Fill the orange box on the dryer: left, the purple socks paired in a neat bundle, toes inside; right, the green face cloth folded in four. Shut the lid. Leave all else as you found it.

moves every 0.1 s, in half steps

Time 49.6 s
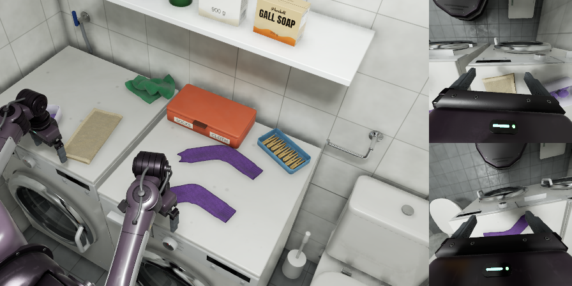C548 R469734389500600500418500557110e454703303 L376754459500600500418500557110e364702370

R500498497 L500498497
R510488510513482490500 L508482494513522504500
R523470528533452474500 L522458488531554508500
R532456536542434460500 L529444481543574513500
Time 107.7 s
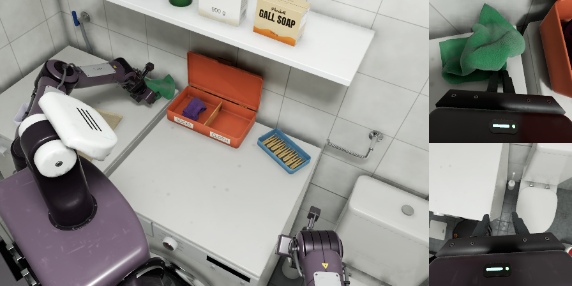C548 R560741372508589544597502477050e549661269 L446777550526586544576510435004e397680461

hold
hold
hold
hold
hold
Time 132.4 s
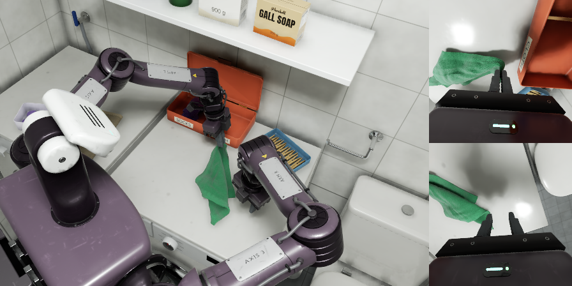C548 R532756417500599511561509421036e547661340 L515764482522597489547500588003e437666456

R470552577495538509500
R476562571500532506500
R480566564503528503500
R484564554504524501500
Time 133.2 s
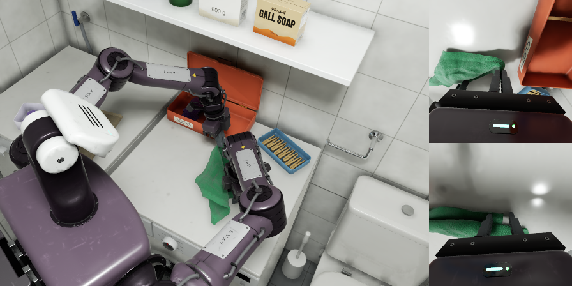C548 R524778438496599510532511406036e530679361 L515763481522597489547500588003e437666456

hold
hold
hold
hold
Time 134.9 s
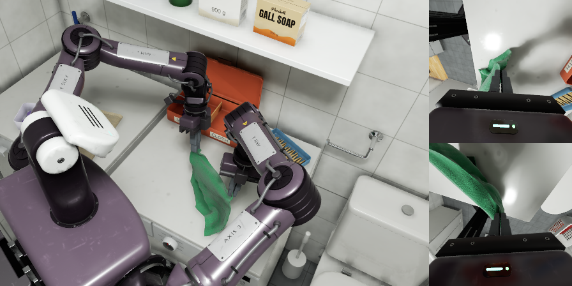C548 R519737411483597485598516493003e536645349 L491736450501595468547528584003e419651458

R477464434496450516500 L444472413489502512500
R476476433496454516500 L443480412489502512500e472484498
R475482431498456517500 L443482409489502512500e473482496
R476482433498458517500 L443482409490502510500e473494499
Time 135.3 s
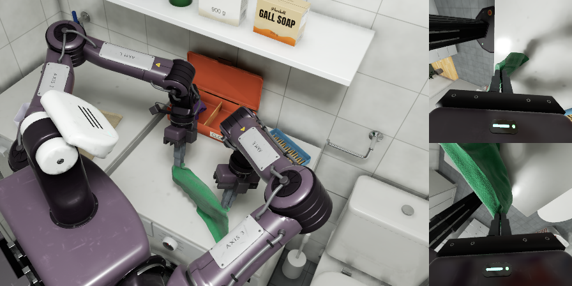C548 R514732397477595477592528526003e538639342 L480732431494592461546537580003e411648458

R476482433498458517500 L443484409490502510500e473504502
R473484433499460518500 L443484409489502512500e477506503
R475484431499460518500 L442482408489502512500e480508503
R476484433500460520500 L442484408489502512500e480508503
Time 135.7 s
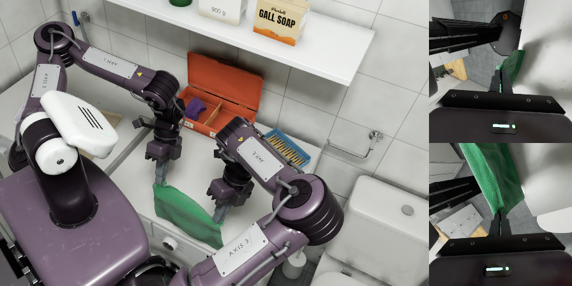C548 R508728383473591469575540552003e540635335 L468728411488588454544546577003e405650458

R476484433500460520500 L440484409489502512500e483510503
R479484435500462520500 L445484416490502510500e487508502
R488490458500476511500 L465490447495502509500
L484498479
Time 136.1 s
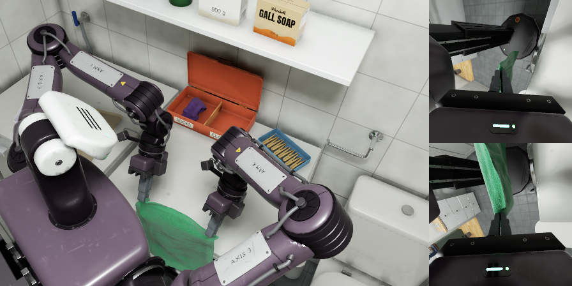C548 R504726373470588464557547567002e541632329 L459726397483585450543552574003e401651459

L494500497
hold
hold
hold
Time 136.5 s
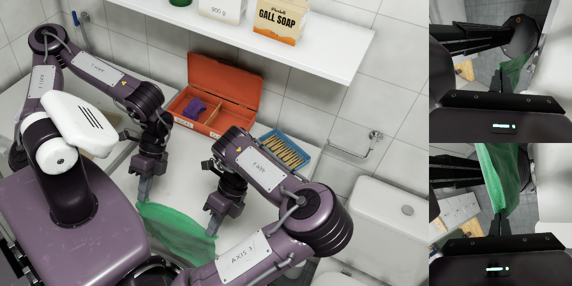C548 R504726373470588463557548567002e541632329 L459726397483585450543553574003e401651459

hold
hold
hold
hold
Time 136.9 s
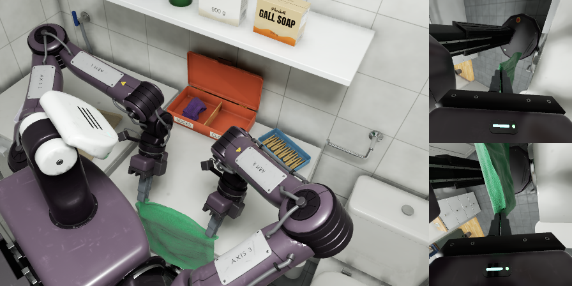C548 R504726373470588463557548567002e541632329 L459726397483585450543552574003e401651459

hold
hold
hold
hold
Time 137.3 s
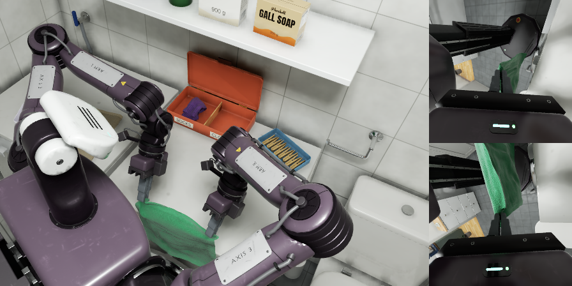C548 R504726373470588463557548567002e541632329 L459726397483585450543552574003e401651459

hold
hold
hold
hold
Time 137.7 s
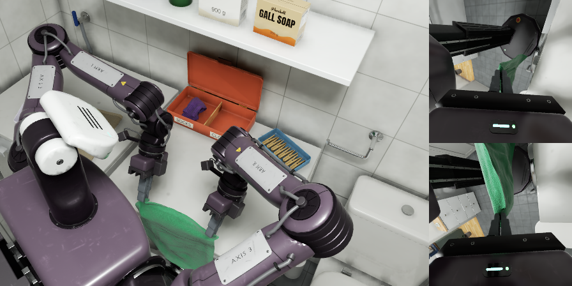C548 R504726373470588463557548567002e541632329 L459726397483585450543552574003e401651459

hold
hold
hold
hold
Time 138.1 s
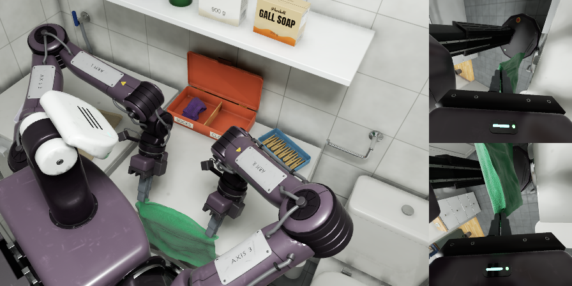C548 R504726373470588463557548567002e541632329 L459726397483585450543552574003e401651459

hold
hold
hold
hold
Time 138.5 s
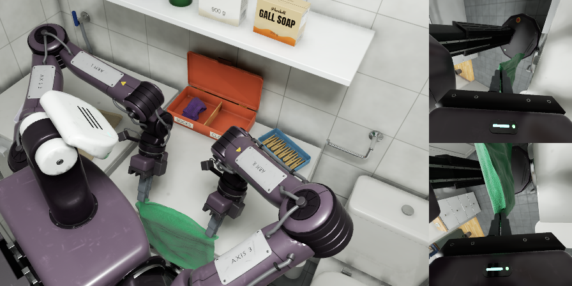C548 R504726373470588463557548567002e541632329 L459726397483585450543552574003e401651459

hold
hold
hold
hold
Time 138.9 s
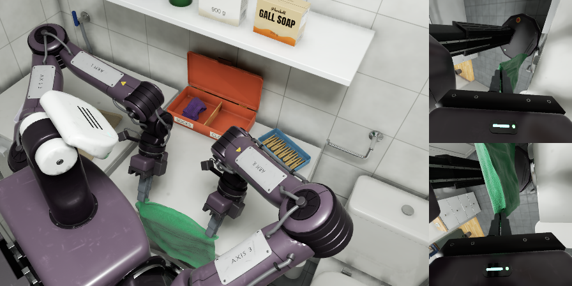C548 R504726373470588463557548567002e541632329 L459726397483585450543552574003e401651459

hold
hold
hold
hold
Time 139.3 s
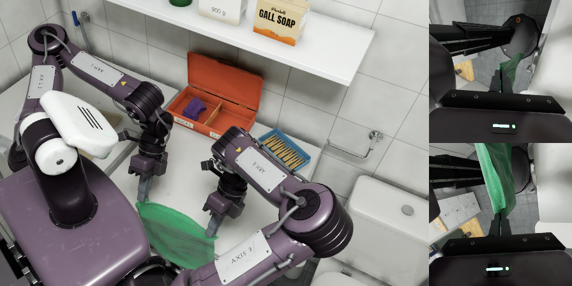C548 R504726373470588463557548567002e541632329 L459726397483585450543552574003e401651459

hold
R522518529513500490500 L515520531514500494500
R539538563528502482500 L532538564529500487500
R548546577535502478500 L540544580535498484500
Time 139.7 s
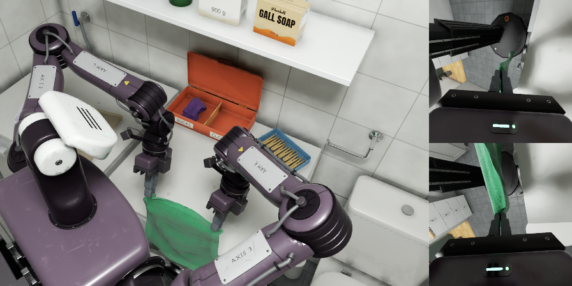C548 R509731382476594475560535572003e542634330 L464731406490591461545539580003e402651459

R550544578535502478500 L541544581536498482500e517492497
R548540580534502480500 L540542580535500484500e518490498
R548536580531504480500 L541538581534498485500
R550534581529504481500 L541536584531498488500
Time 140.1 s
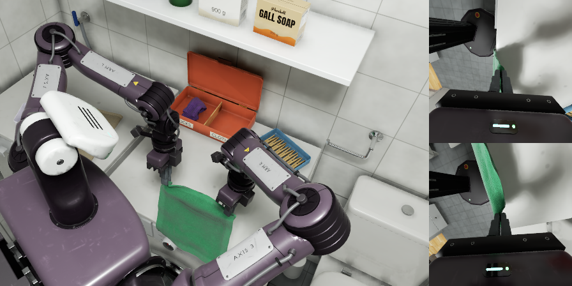C548 R518739399488599498564509577003e543638333 L474740424502599483547514587003e404650459

R551534582527504484500 L541534584528500488500
R553532584527502484500e494522533 L543532585527500487500
R551532582527502484500 L543532585528498488500
R550530581527504484500 L541532584528498488500e527504501
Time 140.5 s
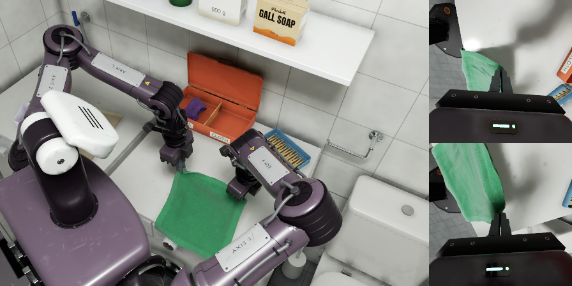C548 R528747418498599516564489576002e542643339 L483747442511599501547493588003e408652459

R553530581527504484500 L541532584527498487500e524506501
R553530581525504483500 L543532585527498487500e520522505
R553530581525504483500 L541534587528498488500e520536508
R553532581527504484500 L540534585528498488500e521534507
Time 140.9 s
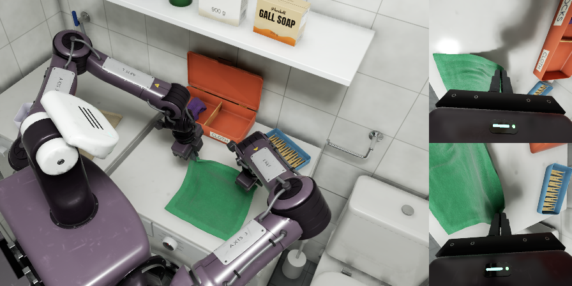C548 R538754436508594534563469571003e541650346 L493754460521596519545473585003e412656460

R550528575525504485500 L537530580525498488500e526520502
R533516546515502490500 L521518550518498493500e518512501
R516504512508502494500 L505504518
hold
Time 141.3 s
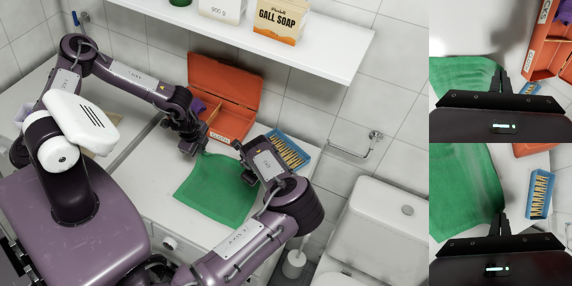C548 R542757445512590543561459568003e540656350 L498757469526592528543463582003e414659461

R506496494
hold
hold
R494502475503504497500 L487504482507498498500
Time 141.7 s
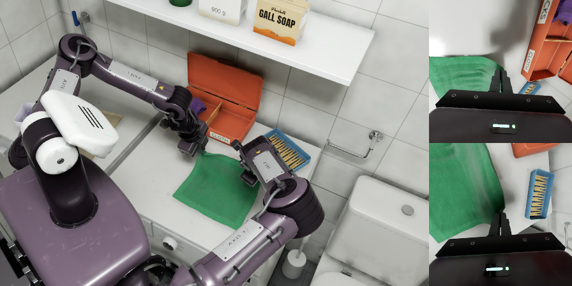C548 R542757444512589543561459568003e540656349 L498757468526592529542462582003e414659461

R483504451508504494500e530506460 L477506458513500495500
R479504441511504494500e536510451 L471508447515500495500
R480510440511504494500e527508460 L471512447515498495500
R480520445510504493500e523516467 L472522451513498495500e511526503
